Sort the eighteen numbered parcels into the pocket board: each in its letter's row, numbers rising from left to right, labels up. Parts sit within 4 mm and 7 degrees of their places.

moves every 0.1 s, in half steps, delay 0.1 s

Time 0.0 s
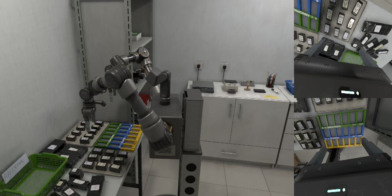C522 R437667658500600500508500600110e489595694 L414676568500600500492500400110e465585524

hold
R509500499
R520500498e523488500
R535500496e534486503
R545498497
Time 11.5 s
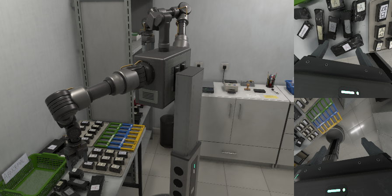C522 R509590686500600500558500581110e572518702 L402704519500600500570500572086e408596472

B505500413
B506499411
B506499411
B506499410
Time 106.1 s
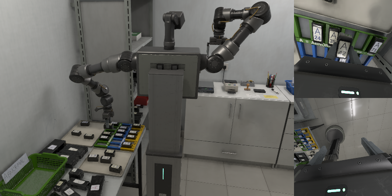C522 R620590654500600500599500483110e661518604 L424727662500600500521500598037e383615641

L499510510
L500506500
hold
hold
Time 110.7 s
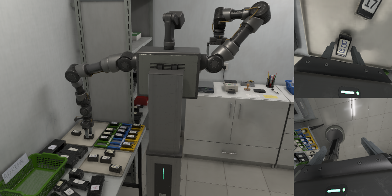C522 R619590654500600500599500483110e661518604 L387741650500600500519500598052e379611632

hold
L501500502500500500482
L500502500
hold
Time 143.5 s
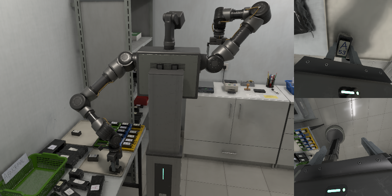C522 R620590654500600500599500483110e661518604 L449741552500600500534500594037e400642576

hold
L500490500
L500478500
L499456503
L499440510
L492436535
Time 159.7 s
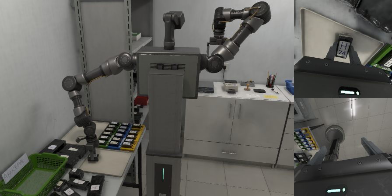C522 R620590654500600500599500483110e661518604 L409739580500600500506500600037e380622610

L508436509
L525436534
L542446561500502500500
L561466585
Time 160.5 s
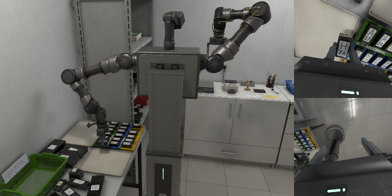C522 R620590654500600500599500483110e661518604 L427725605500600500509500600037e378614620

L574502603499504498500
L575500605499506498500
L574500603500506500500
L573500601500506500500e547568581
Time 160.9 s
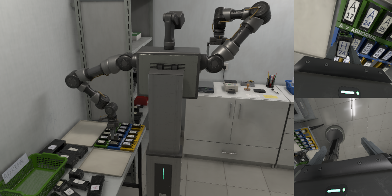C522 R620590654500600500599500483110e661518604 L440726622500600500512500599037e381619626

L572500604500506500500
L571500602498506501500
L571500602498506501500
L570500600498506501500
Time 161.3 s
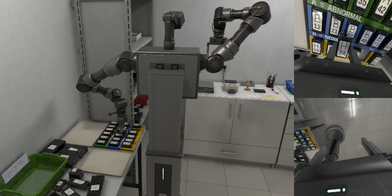C522 R619590654500600500599500483110e661518604 L455725643501600501515499599037e391632643

L571502598498506501500e586534596
L568504592e584516597
L561508585499504503500e575502588
L547512565e558494568
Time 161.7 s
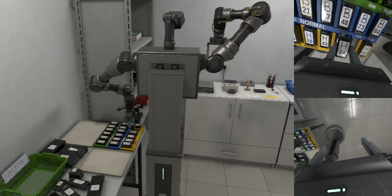C522 R620590654500600500599500483110e661518604 L470726664500600500519500598037e411639666

L534514547500504500500e541498543
L519514524
L506510510
L500506500
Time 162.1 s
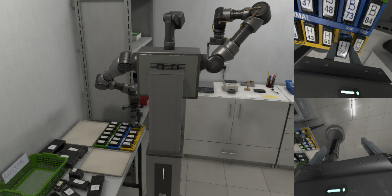C522 R620590654500600500599500483110e661518604 L475729670500600500521500598037e416639671

hold
hold
hold
hold
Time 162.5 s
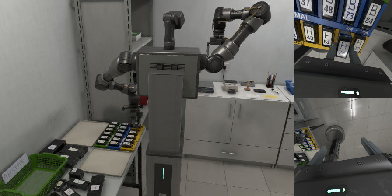C522 R620590654500600500599500483110e661518604 L474729670500600500521500598037e416640671

hold
hold
L499514498
L502530499500502500500
L502540499
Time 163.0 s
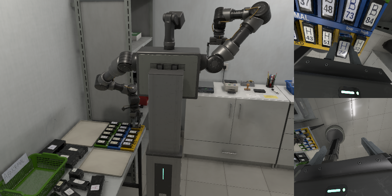C522 R620590654500600500599500483110e661518604 L474731670500600500521500598037e416640671

L500540500
L499536498
L500530500
L500520500
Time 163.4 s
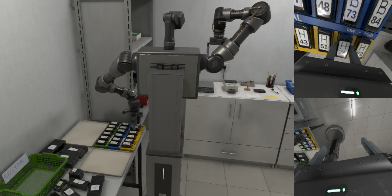C522 R620590654500600500599500483110e661518604 L475738670500600500522500598037e417643668

L500512500500500500509
hold
hold
hold
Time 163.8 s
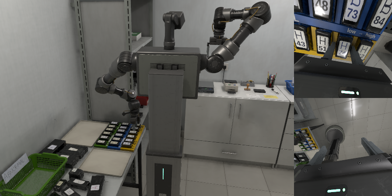C522 R620590654500600500599500483110e661518604 L475741670500600500522500598046e418645667

L500500500
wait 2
L500484500
L497466499
L489438502
L479418500500500500540
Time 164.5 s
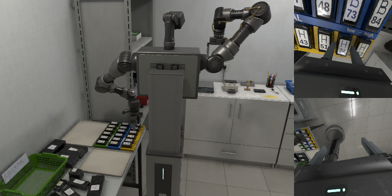C522 R620590654500600500599500483110e661518604 L474735670500600500522500598046e416642668

L462402502500500500540e460434519
L445400502500500500540e452412521
L439416503498500501540e450406518
L443438501498500501540e454422504
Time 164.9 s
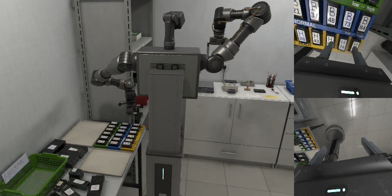C522 R620590654500600500599500483110e661518604 L467718671500600501522499598067e410632671

L447452501498500501535
L447452501
L432444503
L414436504
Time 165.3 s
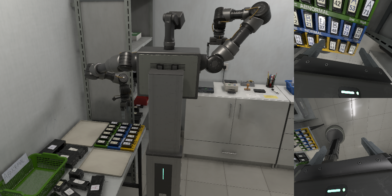C522 R620590654500600500599500483110e661518604 L454706671500600500522500598110e397616667

L411436503
L427442501
L450450501
L469458502
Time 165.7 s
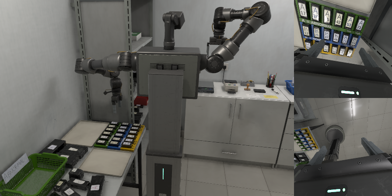C522 R619590654500600500599500483110e661518604 L439694671500600500522500598110e386603655

L485468502
L494478501
hold
hold
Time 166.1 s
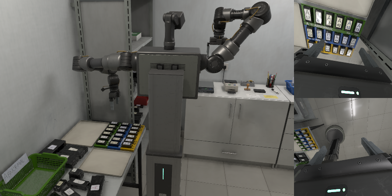C522 R620590654500600500599500483110e661518604 L437690672500600500522500598110e384600653

hold
L500500500
hold
hold
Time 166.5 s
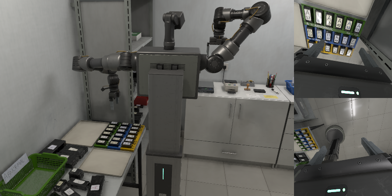C522 R620590654500600500599500483110e661518604 L437690672500600500522500598110e384600653

hold
hold
hold
hold
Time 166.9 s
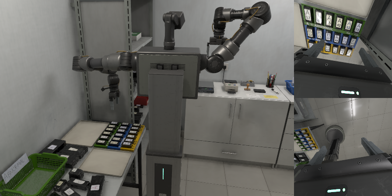C522 R620590654500600500599500483110e661518604 L437690672500600500522500598110e384600653

hold
hold
hold
hold
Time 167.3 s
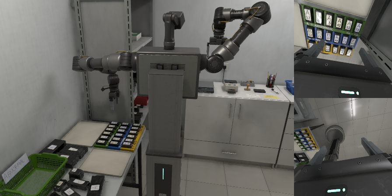C522 R620590654500600500599500483110e661518604 L437690672500600500522500598110e384600653

done
